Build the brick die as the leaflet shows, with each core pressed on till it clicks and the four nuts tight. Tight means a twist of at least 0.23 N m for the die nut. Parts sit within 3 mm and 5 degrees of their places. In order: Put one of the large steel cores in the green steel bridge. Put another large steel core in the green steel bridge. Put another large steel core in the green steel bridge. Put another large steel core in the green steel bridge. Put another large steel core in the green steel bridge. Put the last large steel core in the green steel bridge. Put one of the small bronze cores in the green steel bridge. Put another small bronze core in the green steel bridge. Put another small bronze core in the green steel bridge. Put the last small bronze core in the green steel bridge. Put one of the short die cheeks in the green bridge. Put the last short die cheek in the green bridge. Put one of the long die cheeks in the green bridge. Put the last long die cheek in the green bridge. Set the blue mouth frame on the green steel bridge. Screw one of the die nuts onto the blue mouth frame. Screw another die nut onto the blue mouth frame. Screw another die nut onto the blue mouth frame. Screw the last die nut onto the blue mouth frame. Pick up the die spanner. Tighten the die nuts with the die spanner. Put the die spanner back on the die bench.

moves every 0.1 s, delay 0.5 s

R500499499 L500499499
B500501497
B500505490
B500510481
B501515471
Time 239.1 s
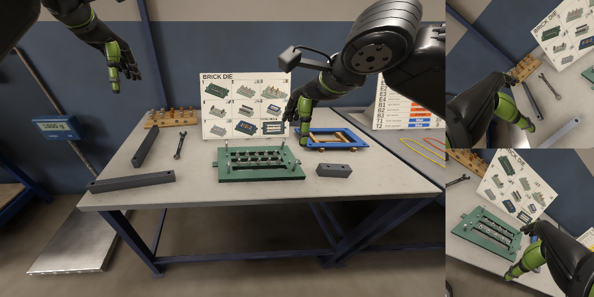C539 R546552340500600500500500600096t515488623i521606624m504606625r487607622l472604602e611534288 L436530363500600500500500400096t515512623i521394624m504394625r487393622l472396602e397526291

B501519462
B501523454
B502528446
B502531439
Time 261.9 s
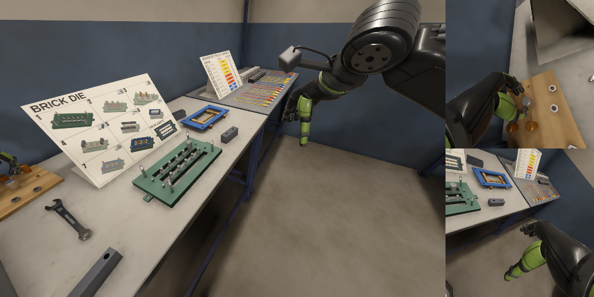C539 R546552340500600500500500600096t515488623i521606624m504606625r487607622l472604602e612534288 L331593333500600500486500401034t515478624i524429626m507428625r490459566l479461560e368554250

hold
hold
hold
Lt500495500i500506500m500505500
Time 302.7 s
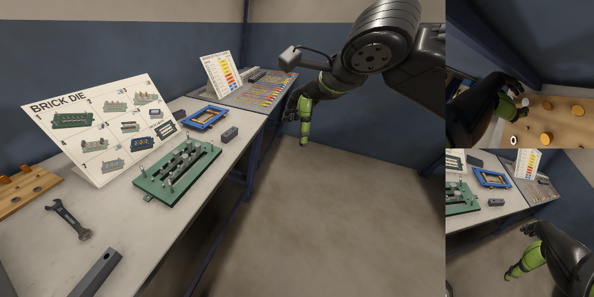C539 R546552340500600500500500600096t515488623i521606624m504606625r487607622l472604602e612534288 L306593314500600500598500520034t515478625i524429625m506428626r490460566l479460559e369554253

L502511498500499500500t500502500i500497501
L501509499i500499500
L501506499
L501504499i500501500
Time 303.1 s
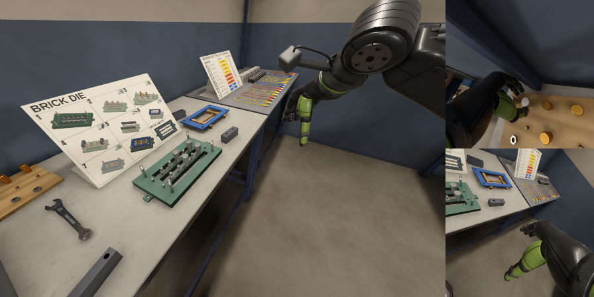C539 R546552340500600500500500600096t515488623i521606624m504606625r487607622l472604602e612534288 L306593314500600500598500520035t515478625i523428625m506428626r490460566l479460559e369555252

hold
hold
hold
Lt500494500i500506500m500506500
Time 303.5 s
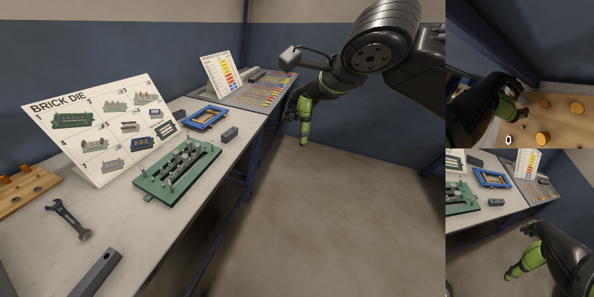C539 R546552340500600500500500600096t515488623i521606624m504606625r487607622l472604602e612534288 L306598314500600500598500521039t515480625i523426625m506426626r490460566l479460559e369555252

hold
Lt500494500i500507500m500506500
Lt500495500i500507500m500506500
Lt500495500i500507500m500506500
Lt500495500i500507500m500506500
Lt500500499i500502499
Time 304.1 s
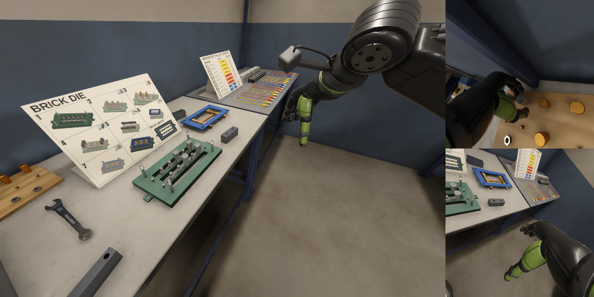C539 R546552340500600500500500600096t515488623i521606624m504606625r487607622l472604602e612534288 L306599314500600500598500521033t515477625i524429626m506429626r490460566l479460559e369556252

Lt501492498i499505498m500504498r500500499l500500499
Lt502484495i499508497m500506496r500500497l500500497
Lt502477493i498510497m500508496
L501497499t502479493r500500497
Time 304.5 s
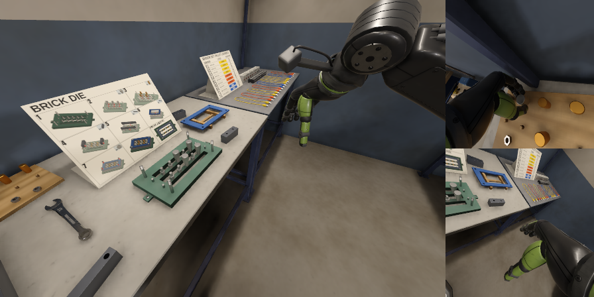C539 R546552340500600500500500600096t515488623i521606624m504606625r487607622l472604602e612534288 L306599314500600500598500521020t515472625i524437626m506436626r490460566l479460559e369556252

L501495499i498511496m500509496r500500497l501499498
L501488499l501499498
Re499500501 L502478499500501500500r500500497l500499498e500493502
L503464499500503500500
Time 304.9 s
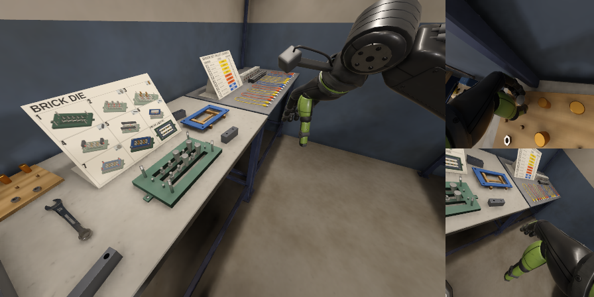C539 R546552340500600500500500600096t515488623i521606624m504606625r487607622l472604602e612534288 L306599314500600500598500521018t515471624i524438626m506438625r490460564l479460558e369556252

L504448500500505500500r500500497l500500498
L515444503500507500500
L532449507500508500500r499499498l500499498
L547464510499508500500
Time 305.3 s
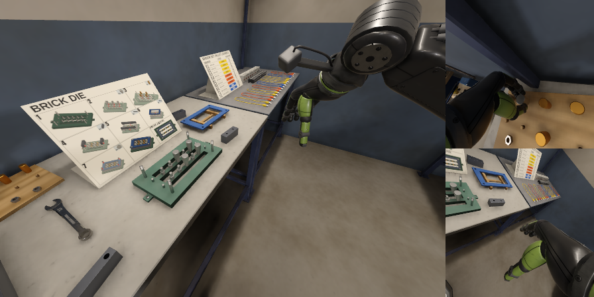C539 R546552340500600499500501600096t515488623i521606624m504606625r487607622l472604602e612534288 L307596314500600500598500521017t515470624i524438625m507438625r491460561l479459555e369554252

L558481513499508500500
L563493514500508500500r500499499l500500499
L566498514500508499500
L562500513500507499500e502496505
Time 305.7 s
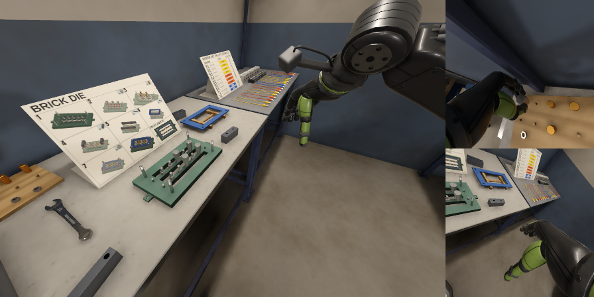C539 R546552340500600500500500600096t515488623i521606624m504606625r487607622l472604602e612534288 L311575315500600500599500512017t515470624i524438625m507438625r491460558l479459553e369550253

L555500512499505499500i498511497r500498499e503493509
L549499511500504499500e504487510
L547499511500503499500e505478510
L549499511e507473512
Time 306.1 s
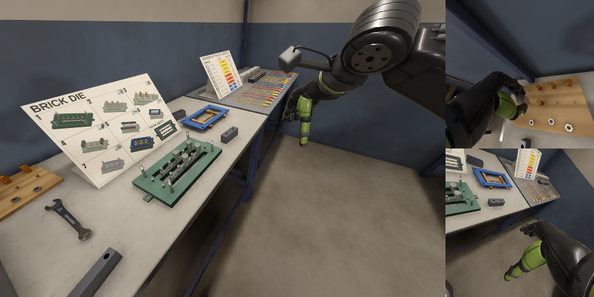C539 R546552340500600499500501600096t515488623i521606624m504606625r487607622l472604602e612534288 L336567321499600500600501500017t515470624i524438625m507438625r490459557l478458552e369551252

L552499511e510472516
L557499512e514472522
L562498514e519470528
L566498514e524470532
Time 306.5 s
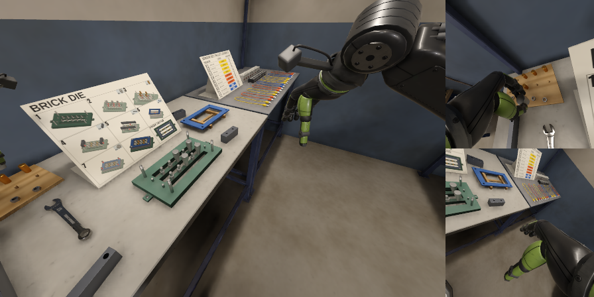C539 R546552340500600499500501600096t515488623i521606624m504606625r487607622l472604602e611534288 L359567326499600500600501492017t515470624i524438626m507438625r490457556l478458551e370545255

L566498514e530467532
L566498514e537464532
L565498514e542466531
L565498514e546472531
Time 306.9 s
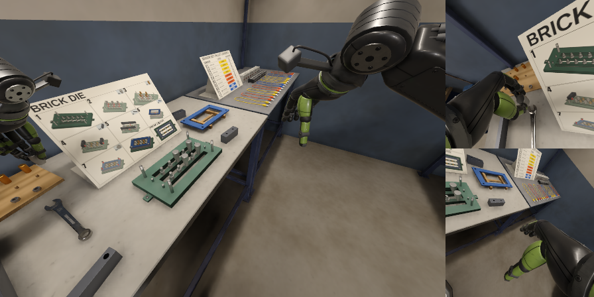C539 R546552340500600499500501600096t515488623i521606624m504606625r487607622l472604602e611534288 L382568332499600499600501492017t515470624i524438626m507438625r490457556l478458551e376532265

L564499515e547482532
L563507514e549486529
L558517513e549492527
L540529509e533505522
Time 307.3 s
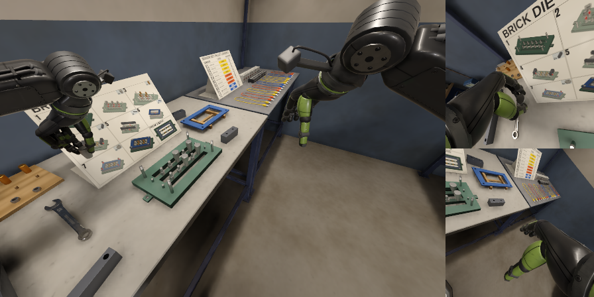C539 R546552340500600499500501600096t515488623i521606624m504606625r487607622l472604602e611534288 L411568339499600499600501492017t515470624i524438626m507438625r490457556l478458551e392517279

L520539504e515515518
L506534501
L500523499
L499510498
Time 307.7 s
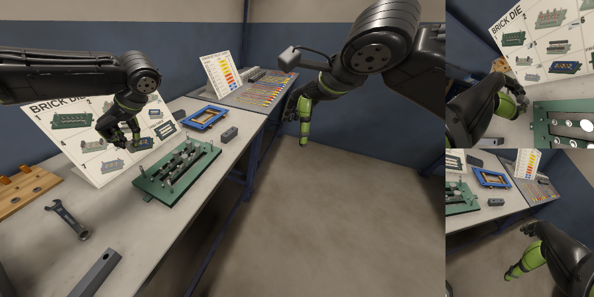C539 R546552340500600500500500600096t515488623i521606624m504606625r487607622l472604602e611534288 L439570345499600499600501492017t515470624i524438626m507438625r490457556l478458551e413511292

L500502499
L500499499
hold
hold
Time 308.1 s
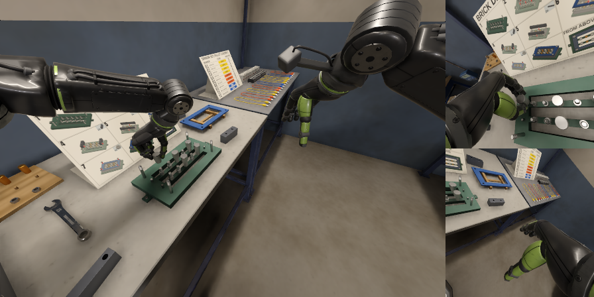C539 R546552340500600499500501600096t515488623i521606624m504606625r487607622l472604602e611534288 L447585347499600499600500492017t515470624i524438626m507438625r490457556l478458551e417516298

hold
L498499499
hold
hold
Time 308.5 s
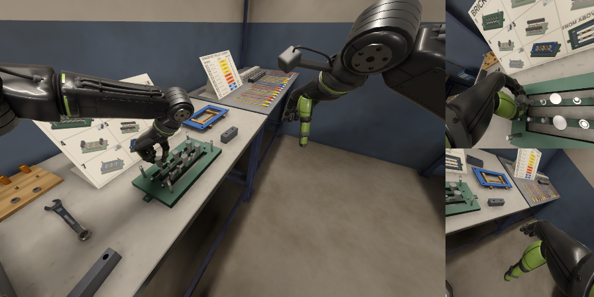C539 R546552340500600500500500600096t515488623i521606624m504606625r487607622l472604602e611534288 L447587347500600499600500492017t515470624i524438626m507438625r490457556l478458551e417517298

hold
L499502498503500500500
L499505497505500501500
L500506498
L500506499
L499508499
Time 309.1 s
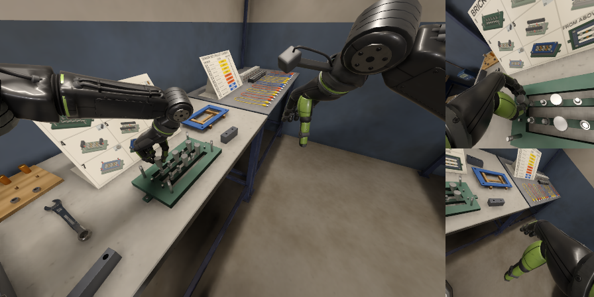C539 R546552340500600499500501600096t515488623i521606624m504606625r487607622l472604602e611534288 L447587347500600499600500492017t515470624i524438626m507438625r490457556l478458551e417517298

L499510499
L499510499
L500509499
L500508499
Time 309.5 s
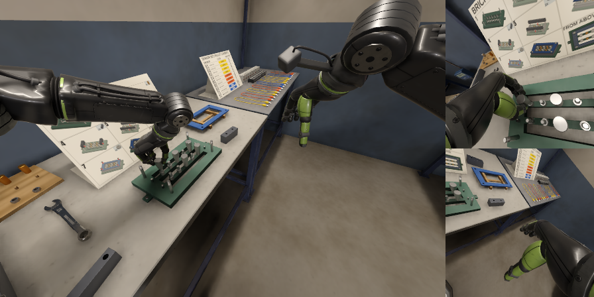C539 R546552340500600500500500600096t515488623i521606624m504606625r487607622l472604602e611534288 L447589347499600503600502492017t515470624i524438626m507438625r490457556l478458551e417518299

L500510499t503480494i498512496m499508497
L499510499
hold
L499505499
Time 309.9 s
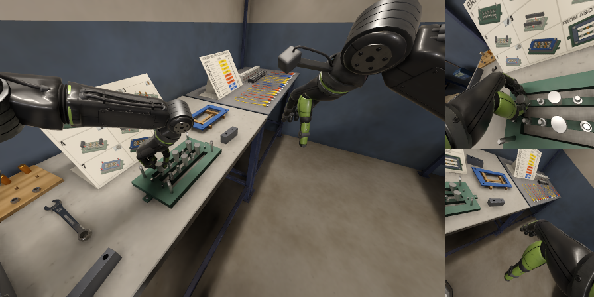C539 R546552340500600499500501600096t515488623i521606624m504606625r487607622l472604602e611534288 L446594347499600503600502492017t515470624i524438626m507438625r490457556l478458551e416520300

L500501499
L500499499e502496499
L500497498
L500497498
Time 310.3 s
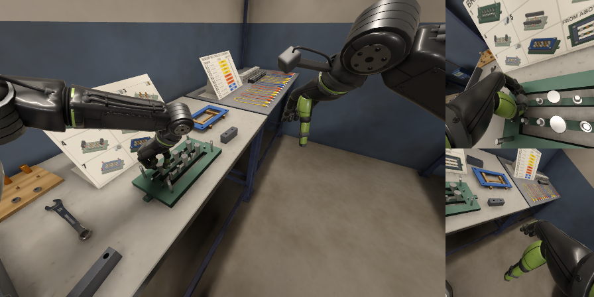C538 R546552340500600500500500600096t515488623i521606624m504606625r487607622l472604602e611534289 L446594348498600504600502492017t515470624i524438626m506438625r490457556l478458551e416520301

Lt502480493i498511496m500509496
hold
hold
Lt501490497i499506498m500505498
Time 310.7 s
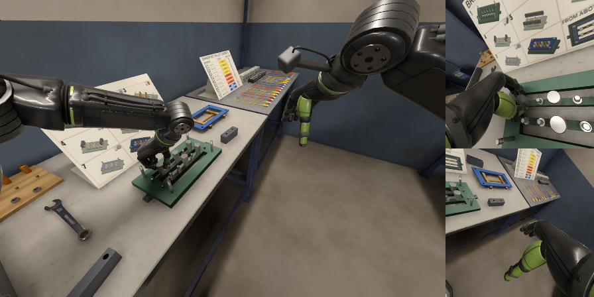C539 R546553340500600499500501600096t515488623i521606624m504606625r487607622l472604602e611534288 L447594347499600503600501492017t515470624i524438626m506438625r490457556l478458551e417519299

Lt500501500i500501500m499500500
Lt500502500i500498500m500498500
Lt500504500i500496500m500496500
Lt500507500i500490500m500492500r500501502l500501501
Li499492499m500493500r500503503l500500503
Lt500503500i499496499r500501505l500501503
Lr500501503l501502506
Lr500500502
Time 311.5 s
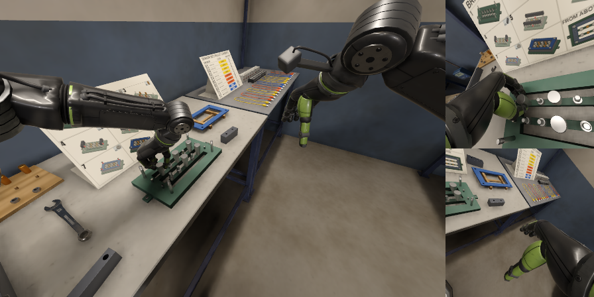C539 R546553340500600500500500600096t515488623i521606624m504606625r487607622l472604602e611534288 L447594347499600503600501492021t515472624i524436626m506436625r490457556l478458551e417519299

L499499499r500499504l500500503
L499497499r500500504l500500502
L499493499r500500502
L499486499r500500502
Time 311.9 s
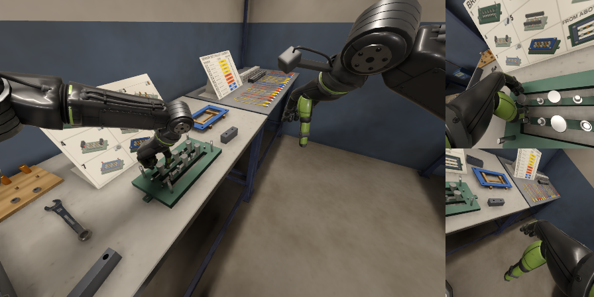C539 R546553340500600500500500600096t515488623i521606624m504606625r487607622l472604602e611534288 L447593347499600503600501492035t515478624i523428625m506429625r490459560l478459554e417519299

L499477499r500501501
L488471495
L467469488r500501501
L449475483e459492468
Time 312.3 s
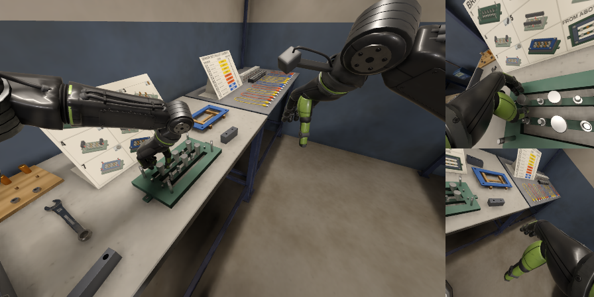C539 R546553340500600499500501600096t515488623i521606624m504606625r487607622l472604602e611534288 L446593347499600503600501492034t515478624i523428625m506428625r490459564l478461559e417518299

L439488480e454500464
L434496479e451508461
L433499479e453514459
L435499479e457519458
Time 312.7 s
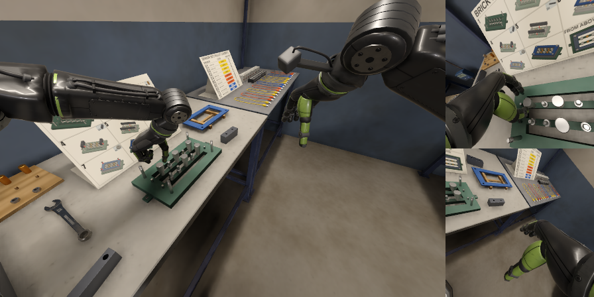C539 R546553340500600499500501600096t515488623i521606624m504606625r487607622l472604602e611534288 L442583346499600503600502492034t515478624i523428625m506428625r490460565l478461559e410514293

L435500478
L437500479e463537458
L436499479e467547460
L435499479e474550462
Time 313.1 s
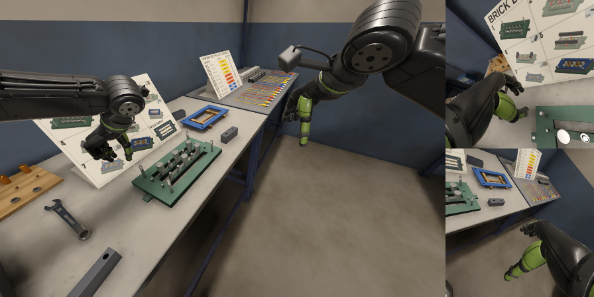C539 R546552340500600500500500600096t515488623i521606624m504606625r487607622l472604602e611534288 L416578337500600503600501492034t515478624i523428625m506428625r490460566l478461559e390516275

L434499478
L436499478500498501500
L436498479500494501500
L435499479499490501500
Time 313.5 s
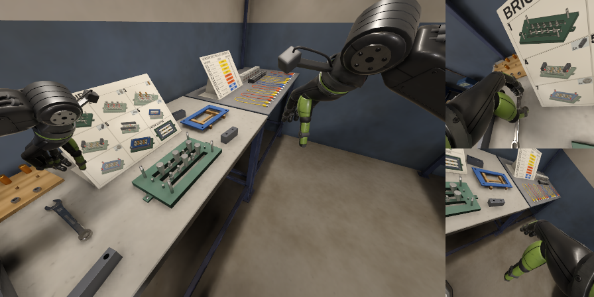C539 R546552340500600500500500600096t515488623i521606624m504606625r487607622l472604602e611534288 L388578328500600503600500492034t515478624i523428625m506428625r490460566l478461559e373532256

L436498479499486501500
L436498479499483501500
L435497480499482501500
L436499480499483501500
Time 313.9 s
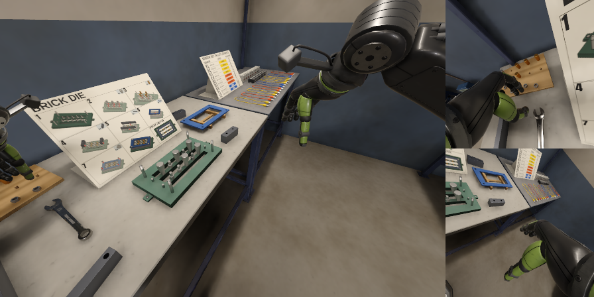C539 R546552340500600500500500600096t515488623i521606624m504606625r487607622l472604602e611534288 L359578319500600503600500494034t515478624i523428625m506428625r490460566l478461559e367549243

L437501480499483501500
L445510482500483501500
L459523487500485501500
L476529493500490502500
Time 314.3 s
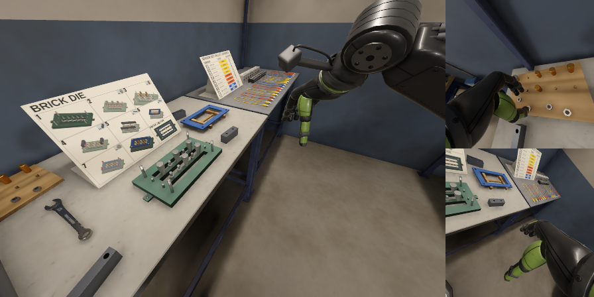C539 R546552340500600500500500600096t515488623i521606624m504606625r487607622l472604602e612534288 L330578310500600502599499516034t515478624i523428625m506428625r490460566l478461559e367552241

L491524499500495502500
L499515501
hold
hold
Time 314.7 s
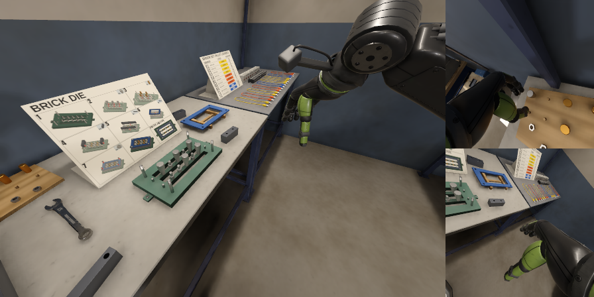C539 R546552340500600500500500600096t515488623i521606624m504606625r487607622l472604602e612534288 L305583302502600500592498539034t515478624i523428625m506428625r490460566l478461559e368547248

hold
hold
hold
L502498501
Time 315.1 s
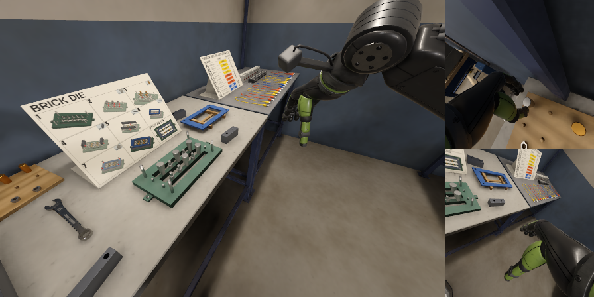C539 R546552340500600500500500600096t515488623i521606624m504606625r487607622l472604602e612534288 L301593300501600500589500546034t515478624i523428625m506428625r490460566l478461559e369548250

hold
L502498500
L502498499
hold
L501499499t500502500i500498500m500498500
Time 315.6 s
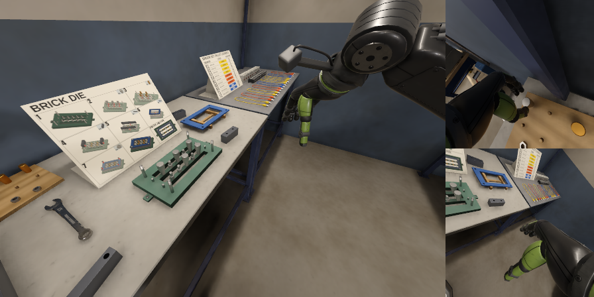C539 R546552340500600500500500600096t515488623i521606624m504606625r487607622l472604602e612534288 L301592301500600500589500546034t515478624i523428625m506428625r490460566l478461559e369548250

L501503499
L502508499t500502500
L502511499
L501510499
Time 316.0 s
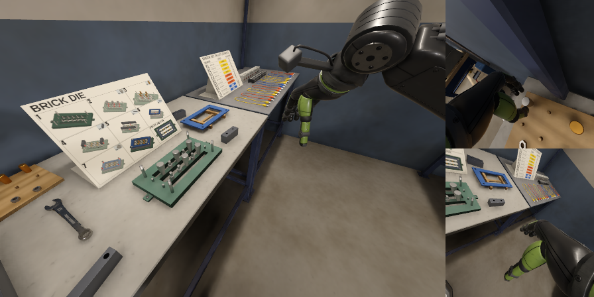C539 R546552340500600500500500600096t515488623i521606624m504606625r487607622l472604602e612534288 L301592301500600500589500546034t515478624i523428625m506428625r490460566l478461559e369548250

L501507499
L501504499
hold
hold
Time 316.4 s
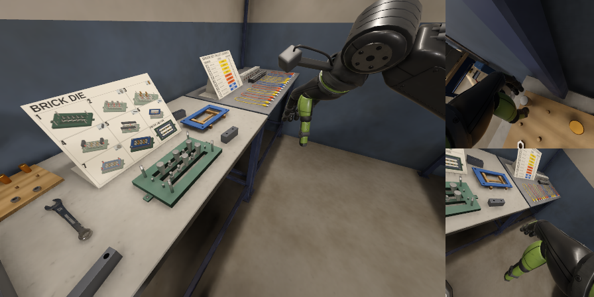C539 R546552340500600500500500600096t515488623i521606624m504606625r487607622l472604602e612534288 L301596301500600500589500546038t515480624i523426625m506426625r490460566l478461559e368549249

hold
hold
hold
L501499498
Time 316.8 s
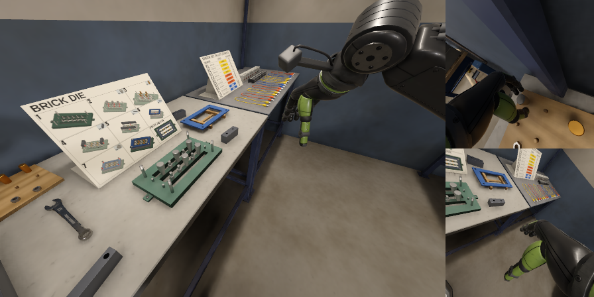C539 R546552340500600500500500600096t515488623i521606624m504606625r487607622l472604602e612534288 L301599301500600500589500546038t515480624i523426625m506426625r490460566l478461559e368549249

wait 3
Lt500495500i500504500m500505500
hold
Lt500495500i500504500m500505500
Lt500496500i500504500m500505500
Lt500496500i500504500m500505500
Li500504500m500505500
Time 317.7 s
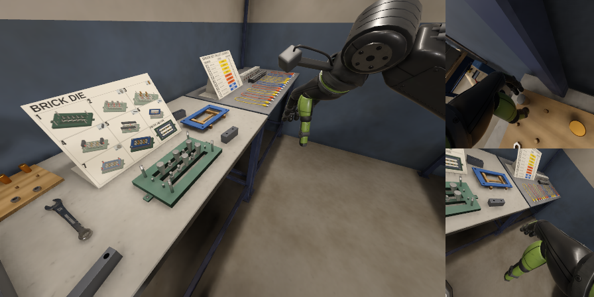C539 R546552340500600500500500600096t515488623i521606624m504606625r487607622l472604602e612534288 L301599301500600500589500546037t515479624i523427625m506427625r490460566l478461559e368550249

Lt500496500i500504500m500505500
Lt500501500i500504500m500505500
Li500504500m500503500
Lt500496499i500501500m500502499
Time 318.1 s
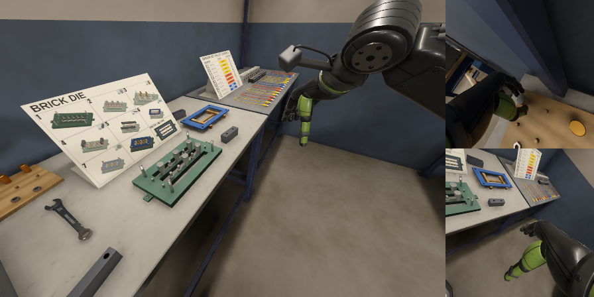C539 R546552340500600500500500600096t515488623i521606624m504606625r487607622l472604602e612534288 L301599301500600500589500546024t515473624i523433625m506435625r490460566l478461559e368550249

Lt501486497i500502499m500504498r500499498l501500499
Lt502479494i499506498m500507497r500500497l501500497
L501497499t502479493i499508497m500509496
L501495499i499510497m500510496r500500497l501500497
L501489499500501500500t501481494r500500497
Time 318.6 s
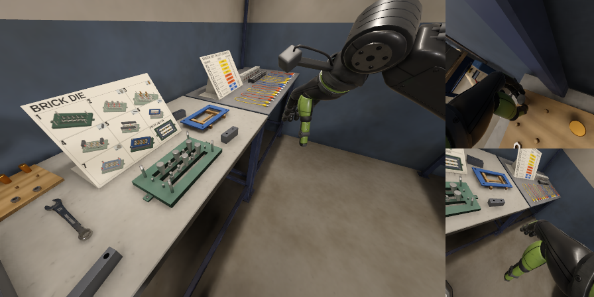C539 R546552340500600500500500600096t515488623i521606624m504606625r487607622l472604602e612534288 L301599301500600500589500546020t515474624i523437625m506439626r490460566l478461559e368550249

L501479499i498510497m499511495r500500497l500500498
L505466501500505500500r500500497l500500498
L515452503500513500500
L529452506500519500500m500510496r500499497l500499498
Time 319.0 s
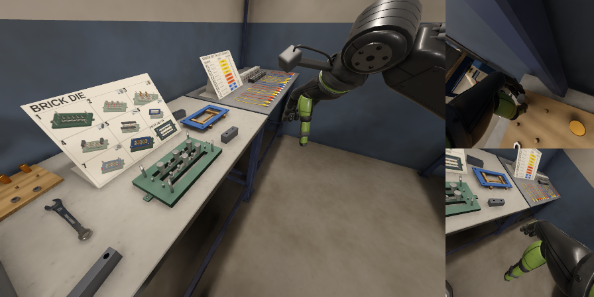C539 R546552340500600500500500600096t515488623i521606624m504606625r487607622l472604602e612534288 L301598301500600500589500546017t516469624i524436625m506439625r490460563l479461557e368550249

L546466511500521500500
L559482515500522500500
L565493516500521500500r499499499l500499499
L567498517500522499500
